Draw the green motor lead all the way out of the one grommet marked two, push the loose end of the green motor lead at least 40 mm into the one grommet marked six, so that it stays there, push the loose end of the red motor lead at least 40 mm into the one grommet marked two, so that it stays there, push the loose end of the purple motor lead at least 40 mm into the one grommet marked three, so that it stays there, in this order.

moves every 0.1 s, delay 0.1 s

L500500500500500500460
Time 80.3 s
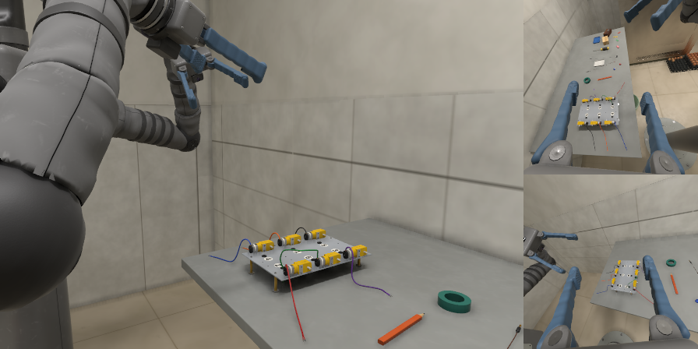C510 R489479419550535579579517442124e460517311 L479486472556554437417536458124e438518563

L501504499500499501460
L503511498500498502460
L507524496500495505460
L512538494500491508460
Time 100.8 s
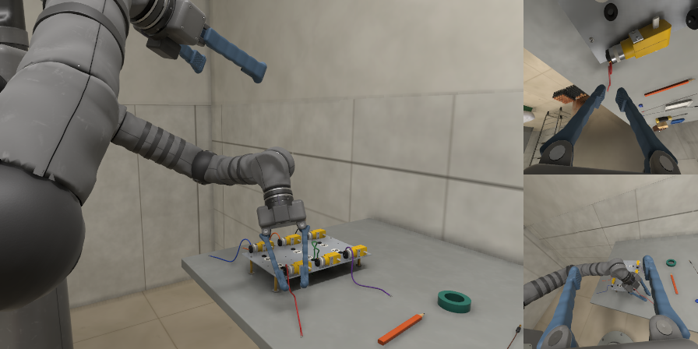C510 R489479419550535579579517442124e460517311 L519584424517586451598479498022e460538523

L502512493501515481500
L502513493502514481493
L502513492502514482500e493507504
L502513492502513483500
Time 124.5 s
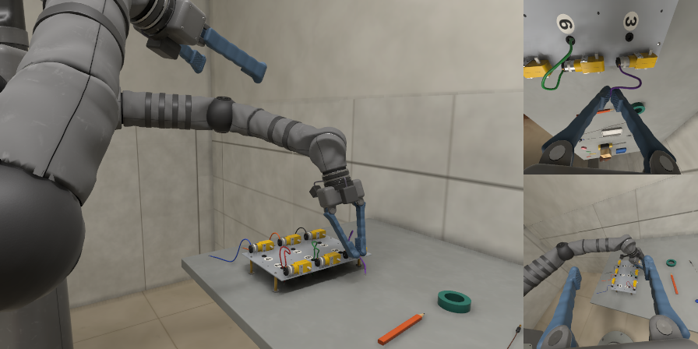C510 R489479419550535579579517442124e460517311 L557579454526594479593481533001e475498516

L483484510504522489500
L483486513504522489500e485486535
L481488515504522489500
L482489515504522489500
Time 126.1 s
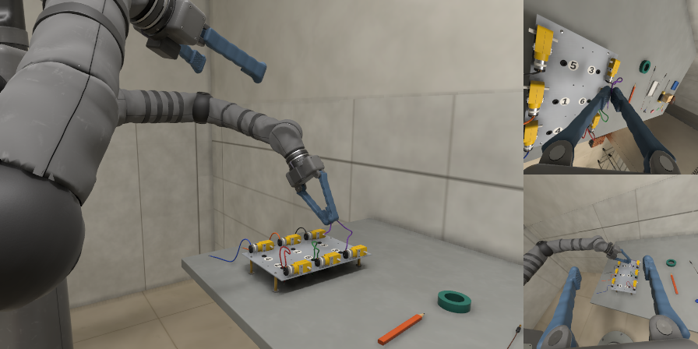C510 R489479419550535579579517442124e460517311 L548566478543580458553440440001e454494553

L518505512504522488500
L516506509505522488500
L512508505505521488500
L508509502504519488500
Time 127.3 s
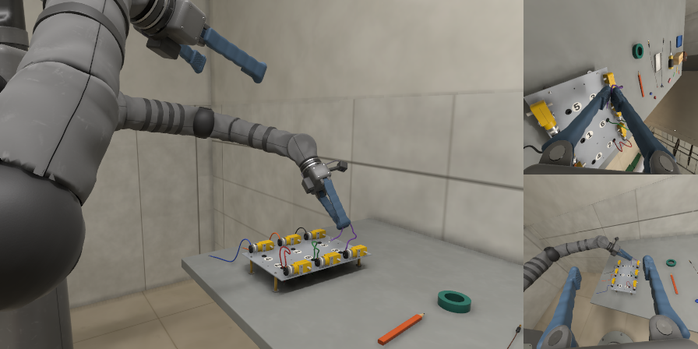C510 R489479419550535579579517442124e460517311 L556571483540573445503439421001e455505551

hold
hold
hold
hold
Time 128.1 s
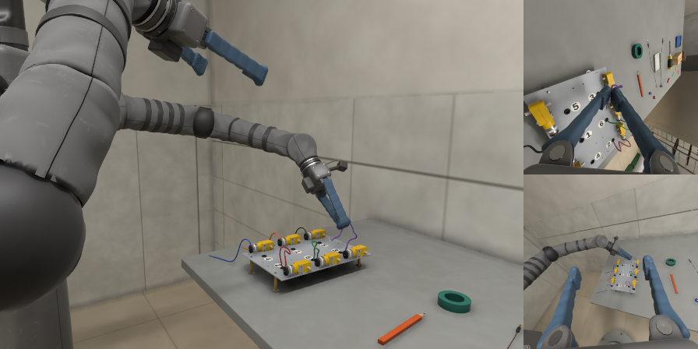C510 R490481420551537578579517441124e460517311 L556570482540573444503438422001e455505551

R533547519492505504460 L498481475487497500500
R538551522491505504460 L497483473484496500500
R541552524491505504460 L498486471481495499500
R543551525491506504460 L497490470479495499500
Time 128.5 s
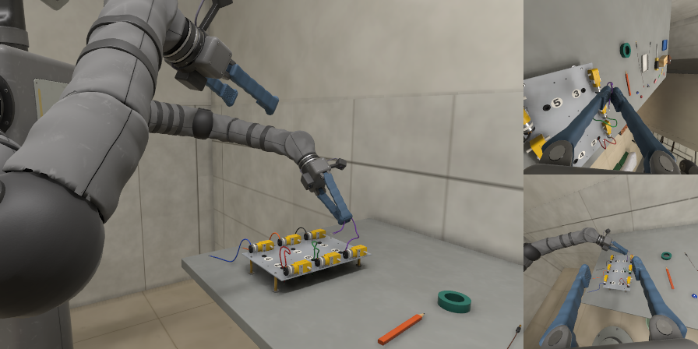C510 R500495426553545572575515436084e462520315 L556564475542566437506429430001e454507552

R544550526492506504460 L498493471479494499500
R544549526492506504468 L498495473480495499500
R544550525492506504500 L498496479484495499500
R544550525491506503500 L498497485488497499500
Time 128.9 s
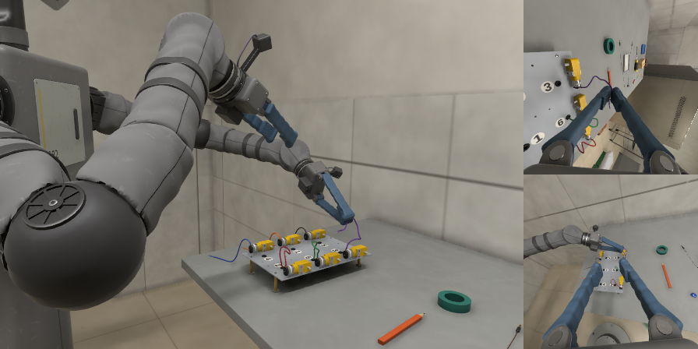C510 R515512434554554565570513430027e468523324 L555561465546550427510415448001e452515552

R543551524491506503500
R541552524491506503500
R539555522491506504500e514498530
R535557521490507504500e515488527
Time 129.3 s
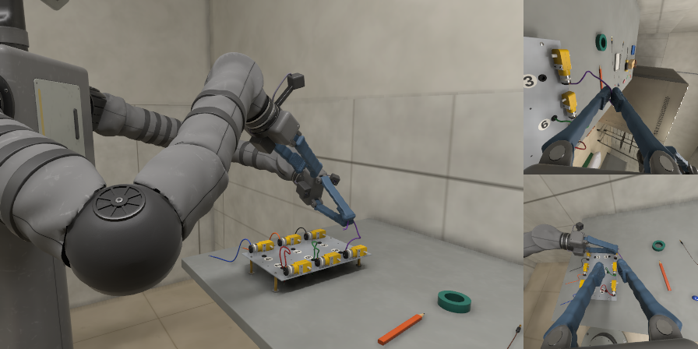C510 R529529442555562555566509425026e472526334 L554561461549542423510410458001e450520552

R530559516490507504500e515481523
R524557513490507504500e514482522 L500500500
R517548507492506503500e511485517
R510535504494505502500e507491513
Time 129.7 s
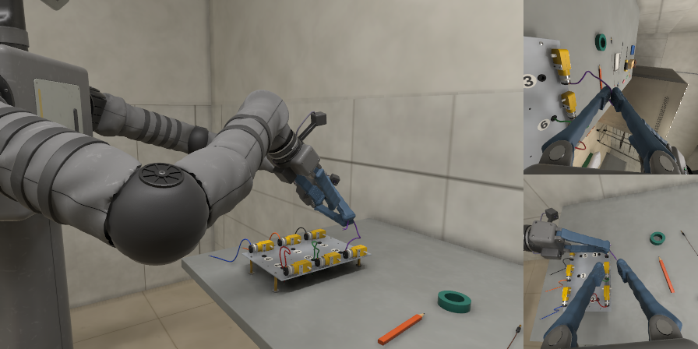C510 R539548448555571544560503420026e477521343 L554561461549541423510410458001e450521552

R505520502
hold
hold
hold
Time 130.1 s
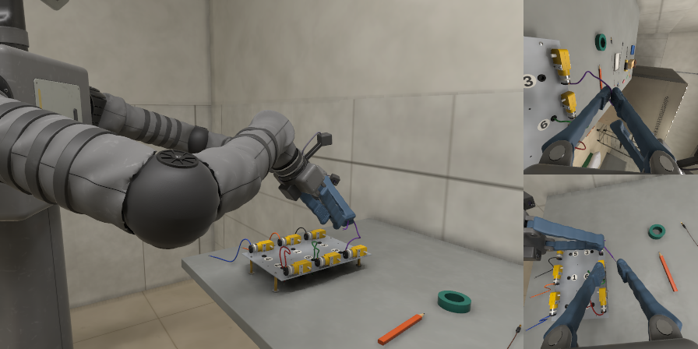C510 R542557449556574538556500417026e479519346 L554561461549541423510410458001e450521552

hold
R501500500498498501500
R502501500497496502500
R504501501493493503500
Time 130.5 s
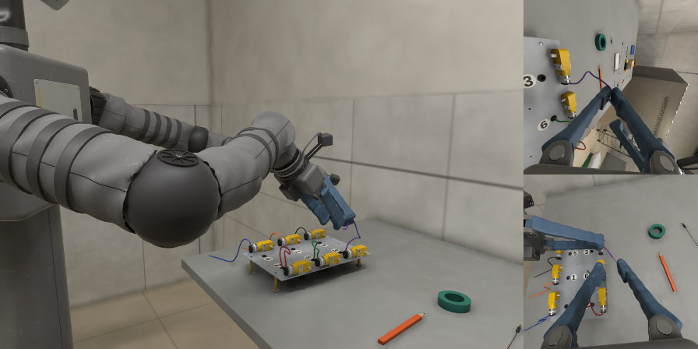C510 R542557449555575537557499418026e479519346 L554561461549541423510410458001e450521552

R505502502490490504500
R507502503487487505500
R508503503486485505500
R509503502485484506500
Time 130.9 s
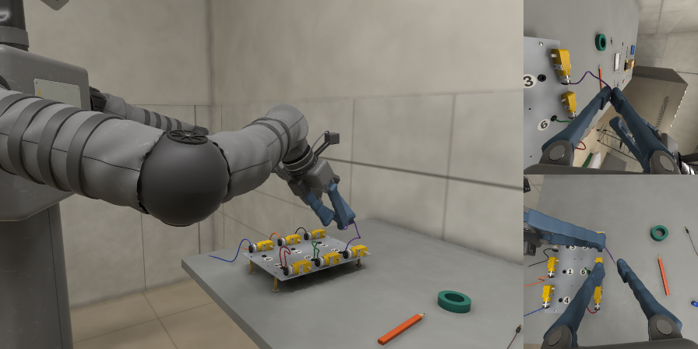C510 R544558450547581534566493425026e481514350 L554561461549541423510410458001e450521552

R508503502485484506500
R508503502485485506500
R507505502485485505492
R507508502486486505500
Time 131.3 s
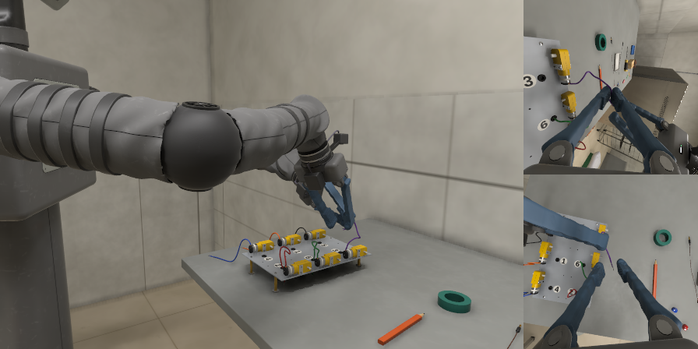C510 R547559451536589527579487440026e485507358 L554561461549541423510410458001e450521552

R506510502488487505500
R504510502490490504500
R502508501493493502500
R501505501
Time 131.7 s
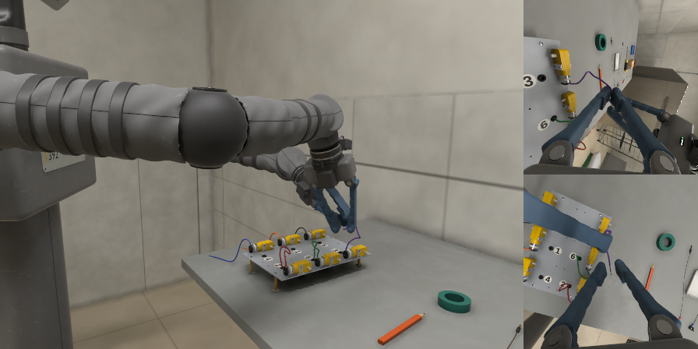C510 R549562451527594519588484454018e486502367 L554561461549541423510410458001e450521552

hold
hold
R500500500500500500482
hold
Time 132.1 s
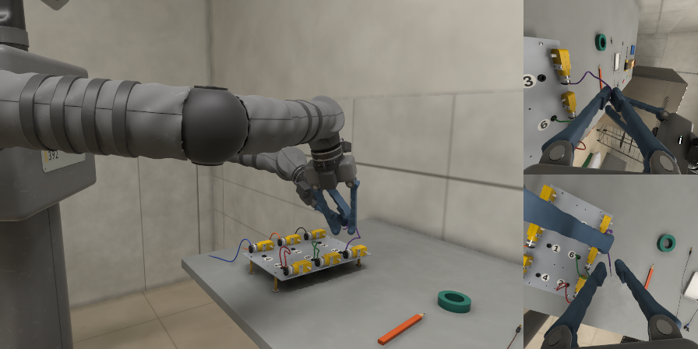C510 R549563451527595517589483457018e486501370 L554561461549541423510410458001e450521552

hold
hold
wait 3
R501501500502499499500
R501501500504497498500
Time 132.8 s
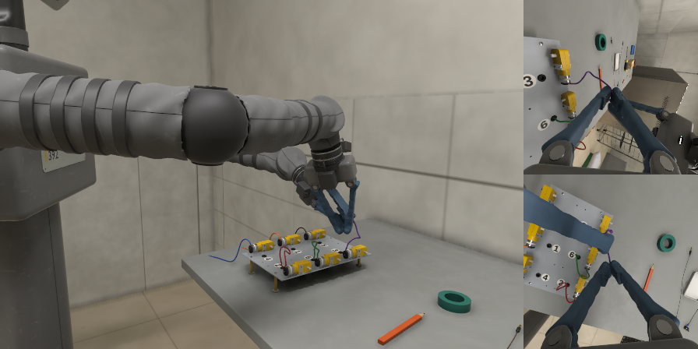C510 R549563451527595518589483457000e486501370 L554561461549541423510410458001e450521552

R502502500509495497500
R503503500513492496500
R504503500517490495500
R504503500519489494500
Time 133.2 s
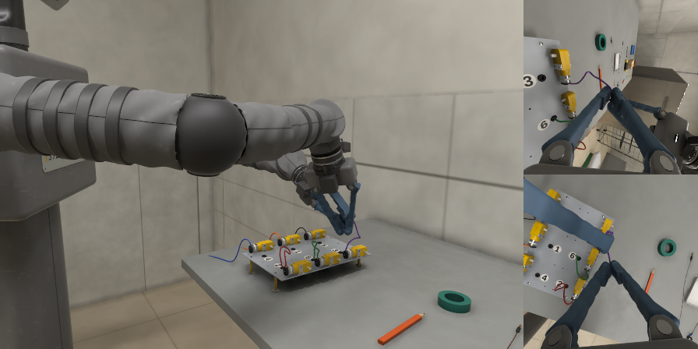C510 R549564452528592526590484460000e486505364 L554561461549541423510410458001e450521552

R504503501520489493500
R504503501521489493500
R503503501521489493500
R504502500521489493500
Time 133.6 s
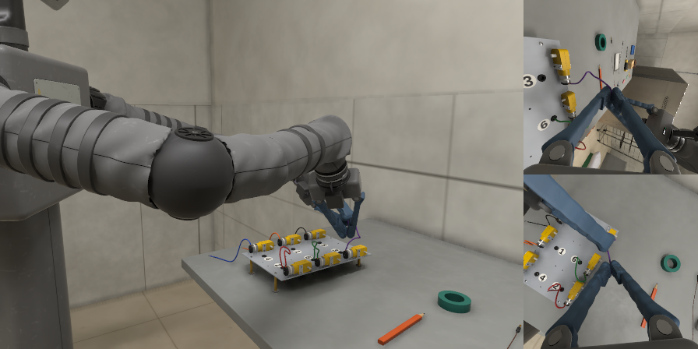C510 R551565452530582549594485468000e482516353 L554561461549541423510410458001e450521552

R504502499521489492500
R504502499520489492500
R503503498517491493500
R503502497514493495500
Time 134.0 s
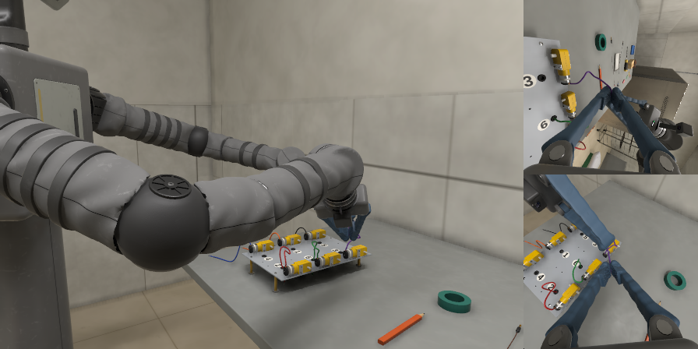C510 R552566452528566570596483477000e476527345 L554561461549541423510410458001e450521552

R502502497510496497500
R501502497
R500502497
R500502497501499500520
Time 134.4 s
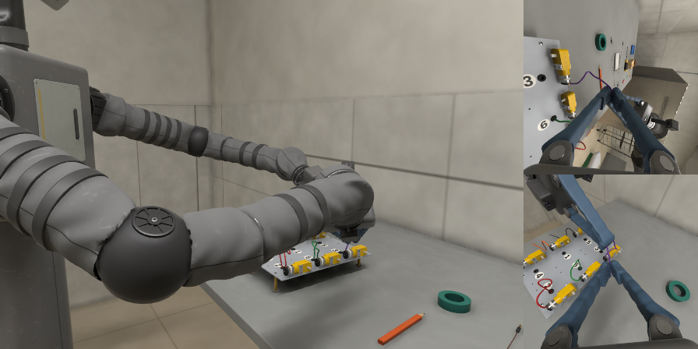C510 R552566451526555579596482481000e473534344 L554561461549541423510410458001e450521551

hold
hold
hold
L500500500
